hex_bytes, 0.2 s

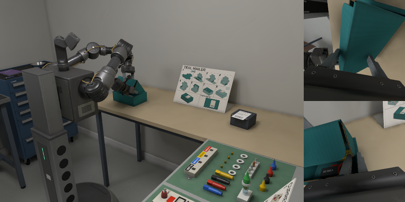R -147 647 1846, 54 51 66, 77 1 -64, 16. L -201 594 1949, 4 91 -41, 61 30 73, 78. Base. Camera 1607, -1 37 93, 100 3 0

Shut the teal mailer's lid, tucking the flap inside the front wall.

7C89147C47FB71B7F8DA080D7FC81A7D17FE80A568800800800
